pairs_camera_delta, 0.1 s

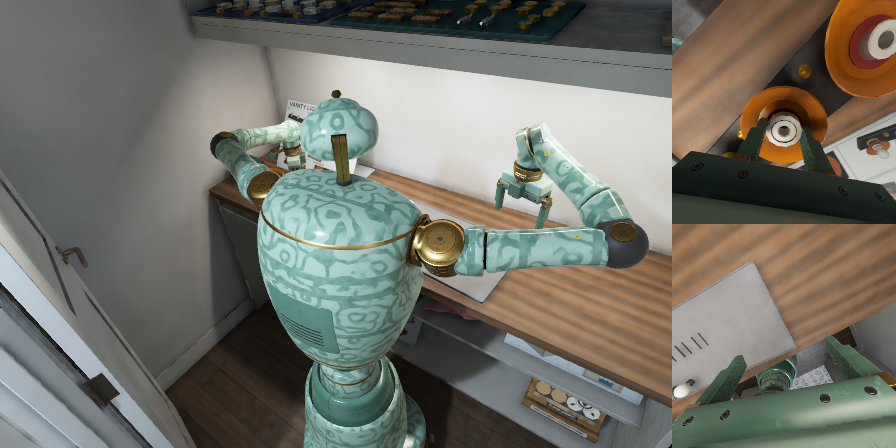R 474 -23 1042, 10 78 61, 56 47 -69, 110. L -151 -179 1615, 12 78 62, -7 -62 78, 45. Base. Camera 1772, -10 -77 -63

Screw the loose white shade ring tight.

R: position x=+0 y=+0 z=+0 | L: position x=-1 y=+0 z=+1 rotation rx=+0.7 ry=+5.2 rz=+4.2 grip=-7 | base forward=+0 left=+0 turn_left=+0.0
